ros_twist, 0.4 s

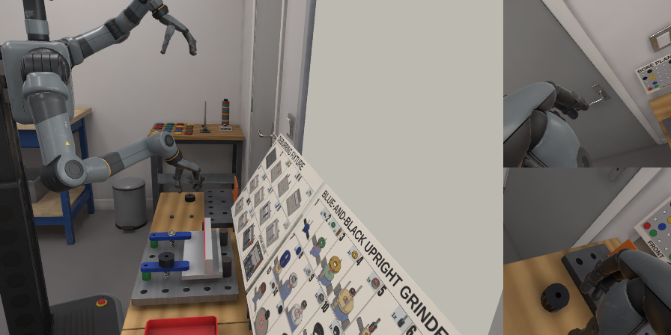R 492 -150 889, 0 -2 -100, 98 18 -1, 47, tips 16 15 123, 26 78 124, 6 79 125, -13 40 66. L 512 33 1384, 0 0 -100, -100 0 0, 96, tips 17 13 122, 29 -106 123, 6 -107 125, -18 -107 121. Base. Camera 159 -1385 1412, 41 85 -32, 91 -42 4

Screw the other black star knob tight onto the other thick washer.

right_twist: {linear: {x: 0.028, y: 0.074, z: -0.040}, angular: {x: 0.00, y: -0.01, z: 0.31}}
right_gripper: {position: 0.047}
right_thumb: {thumb_x: 0.000, thumb_y: 0.000, thumb_z: 0.000}
right_index: {index_x: 0.000, index_y: 0.000, index_z: 0.000}
right_middle: {middle_x: 0.000, middle_y: 0.000, middle_z: 0.000}
right_ring: {ring_x: 0.000, ring_y: 0.000, ring_z: 0.000}
left_twist: {linear: {x: 0.000, y: 0.000, z: 0.000}, angular: {x: 0.00, y: 0.00, z: 0.00}}
left_gripper: {position: 0.096}
left_thumb: {thumb_x: 0.000, thumb_y: 0.000, thumb_z: 0.000}
left_index: {index_x: 0.000, index_y: 0.000, index_z: 0.000}
left_middle: {middle_x: 0.000, middle_y: 0.000, middle_z: 0.000}
left_ring: {ring_x: 0.000, ring_y: 0.000, ring_z: 0.000}
cmd_vel: {linear: {x: 0.000, y: 0.000}, angular: {z: 0.000}}
